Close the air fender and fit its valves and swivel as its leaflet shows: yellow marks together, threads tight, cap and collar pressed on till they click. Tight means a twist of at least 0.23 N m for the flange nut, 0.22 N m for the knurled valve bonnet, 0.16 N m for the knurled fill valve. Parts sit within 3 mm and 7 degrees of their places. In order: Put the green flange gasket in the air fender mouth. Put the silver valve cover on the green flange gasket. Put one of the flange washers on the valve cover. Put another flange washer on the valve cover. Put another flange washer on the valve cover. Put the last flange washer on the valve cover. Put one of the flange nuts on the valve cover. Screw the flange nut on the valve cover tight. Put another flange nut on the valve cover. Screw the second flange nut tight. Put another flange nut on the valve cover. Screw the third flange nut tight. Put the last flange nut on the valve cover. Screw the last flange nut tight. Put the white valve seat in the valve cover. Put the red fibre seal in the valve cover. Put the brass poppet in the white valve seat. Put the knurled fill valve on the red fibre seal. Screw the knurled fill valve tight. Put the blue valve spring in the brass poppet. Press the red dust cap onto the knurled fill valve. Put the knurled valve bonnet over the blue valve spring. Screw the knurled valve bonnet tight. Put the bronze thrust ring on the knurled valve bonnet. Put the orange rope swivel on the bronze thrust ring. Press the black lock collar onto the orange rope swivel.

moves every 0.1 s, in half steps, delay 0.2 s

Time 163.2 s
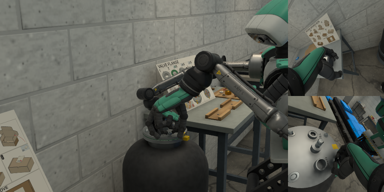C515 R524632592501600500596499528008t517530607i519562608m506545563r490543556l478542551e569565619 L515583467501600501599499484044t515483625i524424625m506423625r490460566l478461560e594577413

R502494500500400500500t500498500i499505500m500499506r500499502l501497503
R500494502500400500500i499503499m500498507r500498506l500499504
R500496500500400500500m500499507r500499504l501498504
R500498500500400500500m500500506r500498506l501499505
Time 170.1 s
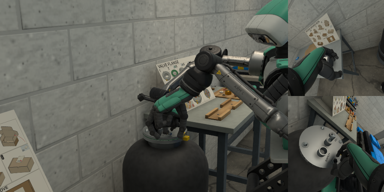C515 R523630592499600500546500589013t517527606i517566608m506544568r490541559l478541554e571556622 L516583467501600501599499484044t515483625i524424625m506423625r490460566l478461560e594577413

R502498500500402500500m500500503r500500502l500500502
R500500500500400502500r500500502
R500500500500400502500
R500500500498400500500l501500501
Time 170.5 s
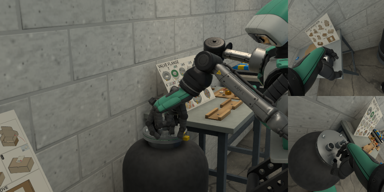C515 R523630592499600500477500597013t517527606i517567607m506543573r490540564l478540558e576548629 L516583467501600501599499484044t515483625i524424625m506423625r490460566l478461560e594577413

R500502502498402500500e562482559
R500504502498402502500l501499501
R500506500498400502500e568514560
R500506500498406502500e564530556
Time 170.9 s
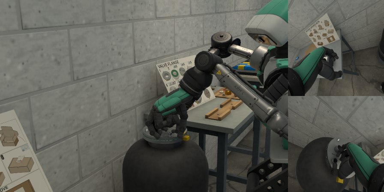C515 R523631592500600499418500558012t517527606i517566607m506543574r490540566l479540559e588544641 L516583467501600501599499484044t515483625i524424625m506423625r490460566l478461560e594577413

R498504502498440502500
R497500504
hold
hold
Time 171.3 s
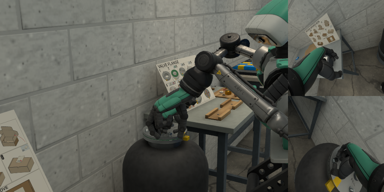C515 R523632592500600499400500500013t517527606i517566607m506543574r490540566l479539559e599547651 L516583467501600501599499484044t515483625i524424625m506423625r490460566l478461560e594577413

hold
R500500502500500500500
Rt500505500i500495500
hold
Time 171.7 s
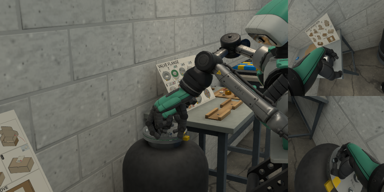C515 R523632592499600499400499499013t517527606i517566607m506543574r490540566l479539559e600547651 L516583467501600501599499484044t515483625i524424625m506423625r490460566l478461560e594577413

Ri501495500
Ri501495500
Rt500501500i501495500
Rt500502500i499500500
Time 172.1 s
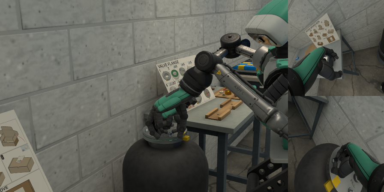C515 R523632592500600499400500499005t518532606i518562608m506543574r490540566l479539559e600547651 L516583467501600501599499484044t515483625i524424625m506423625r490460566l478461560e594577413

Rt500499499i500498498
Rt500502498i500496497m500500498r500500498l500500498
Rt501501499i501496498m500500497r500500497
Rt501503499i501494498m500500497r500500497l500500497
Rt500504499m500500497r500500497
Ri501493497m500500497r500500497l501501498
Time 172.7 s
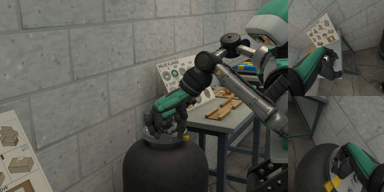C515 R523632592500600499400500499005t518533606i518561608m506544572r490540564l479539558e600547651 L515583467501600501599499484044t515483625i524424625m506423625r490460566l478461560e594577413

R502500498500524500500t500505498i501492497m500500497r500500497l501501498
R502502500500566500500m500500497r500500497l501501498
R502502500500598500500
R502502500502608500500m500500497r500501497l500500498
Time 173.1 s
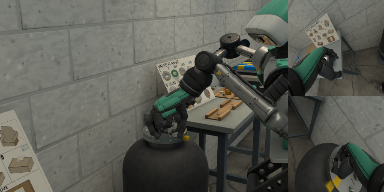C515 R523632592499600499401500510004t517533606i518561608m507544568r490540560l479540555e599547651 L516583467501600501599499484044t515483625i524424625m506423625r490460566l478461560e594577413

R500502500502610498500
R500502500502612498500m500500497l500500498
R500502500502612500500
R500502500502610500500m500501498r500501499l500501499e446530434
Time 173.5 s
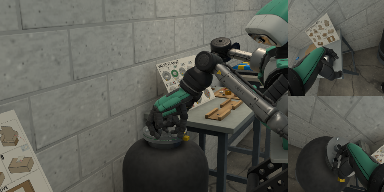C515 R523632592499600499435500576004t517532606i518560609m507544565r490541558l479540553e586551641 L516583466501600501599499484044t515483625i524424625m506423625r490460566l478461560e594577413

R500502500500610498500e452514431
R500502500500612498500e461492431
R498502500502612500500r499501499l500501499
R498502502502610500500
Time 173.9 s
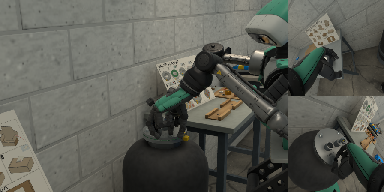C515 R524632592499600500508500600005t517532606i518560609m507545563r490542557l478541551e575555628 L516583467501600501599499484044t515483625i524424625m506423625r490460566l478461560e594577413

R498502502500610500500
R498502502500612500500e491532484
R498502502500612500500
R498502502500612500500
